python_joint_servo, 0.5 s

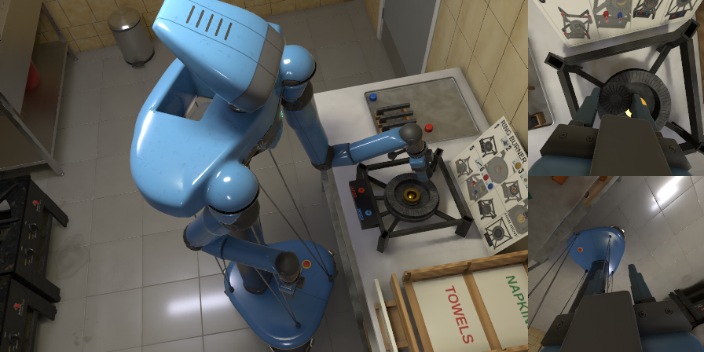R joints 1 -40 140 0 -100 -1, 195 -217 109, 0 0 -100, 0 -100 0, 44. L joints 19 7 112 4 -100 -11, 510 349 173, 34 5 -94, 12 -99 -1, 57. Torso joints 811. Base. Camera 500 -714 1716, -30 47 -83, 92 37 -12
right.servo_j([0.011, -0.696, 2.442, 0.000, -1.747, -0.014])
right.gripper.move(0.044)
left.servo_j([0.332, 0.122, 1.961, 0.064, -1.741, -0.190])
left.gripper.move(0.057)
torso.move(0.811)
base.move(0.000, 0.000, 0.000)

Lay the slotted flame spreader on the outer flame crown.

right.servo_j([0.009, -0.696, 2.442, 0.000, -1.746, -0.012])
left.servo_j([0.194, -0.020, 2.004, 0.040, -1.637, -0.110])
left.gripper.move(0.047)
